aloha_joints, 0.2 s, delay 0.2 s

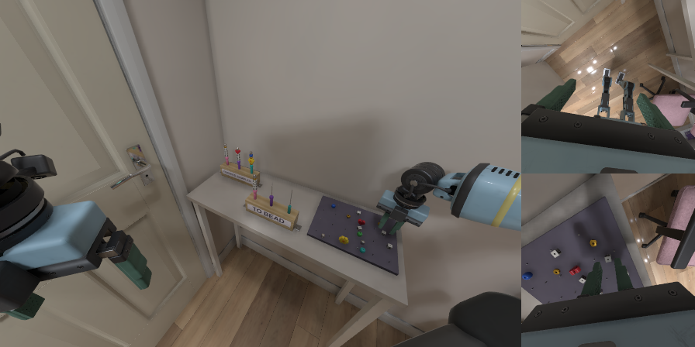R joints 105 82 -93 98 -93 77 -105, 431 -519 853, 0 0 -100, -85 -52 0, 23. L joints 154 44 -99 130 122 -87 83, 329 160 1097, 0 0 -100, 0 -100 0, 110. Torso joints 417. Base. Camera 193 -22 1339, 78 -20 -60, -25 -97 0
[2.687, 0.769, -1.727, 2.276, 2.138, -1.513, 1.453, 1.00, 1.828, 1.427, -1.621, 1.712, -1.629, 1.340, -1.830, 0.21, 0.417, 0.000, 0.000, 0.000]

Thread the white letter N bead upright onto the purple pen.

[2.686, 0.769, -1.727, 2.276, 2.138, -1.513, 1.452, 1.00, 1.822, 1.425, -1.623, 1.711, -1.632, 1.332, -1.828, 0.19, 0.417, 0.000, 0.000, 0.000]
